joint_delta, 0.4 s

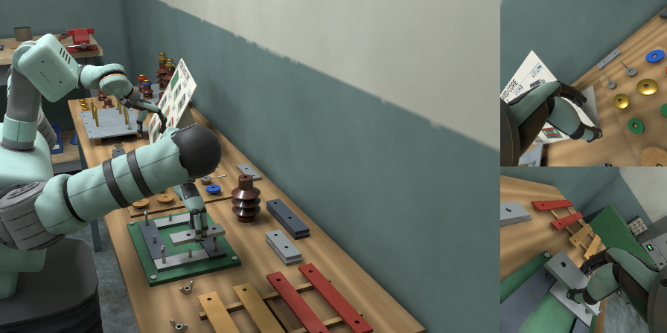R joints 124 47 -96 116 -129 139 -54, 440 -134 881, -1 -3 -100, 1 -100 3, 34, tips 13 13 104, 17 59 105, 4 60 106. L joints 124 118 -94 136 -127 84 -142, 454 366 951, 0 0 -100, -97 -25 0, 54, tips 12 -6 105, 18 -72 106, 3 -72 105. Torso joints 123. Base. Camera 169 -1143 1493, 34 85 -40, 93 -37 -2

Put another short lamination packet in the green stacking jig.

R495496497486509499488485t502526493i500483495m500491497 L500500500500500500500501t500500500i500500500m500500500
